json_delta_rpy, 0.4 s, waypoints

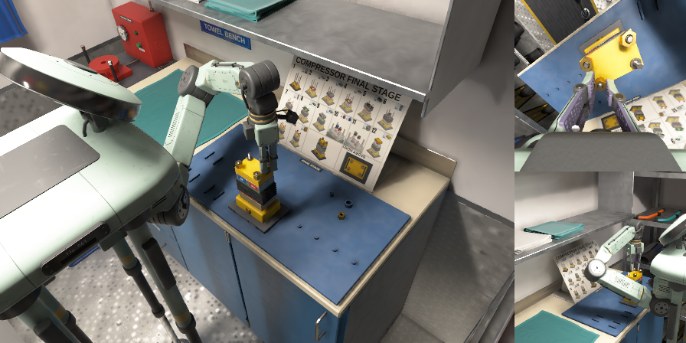R 460 -164 211, 0 0 -100, 51 86 0, 18. Base. Camera -50 -705 912, 47 54 -70, 69 -72 -9

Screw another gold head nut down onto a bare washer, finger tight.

{"arm": {"position": {"x": 0.9, "y": 0.4, "z": 0.0}, "rotation": {"roll": 0.0, "pitch": 0.0, "yaw": -1.0}, "grip": 0.27}, "base": {"forward": -0.1, "left": -0.1, "turn_left": 0.0}}
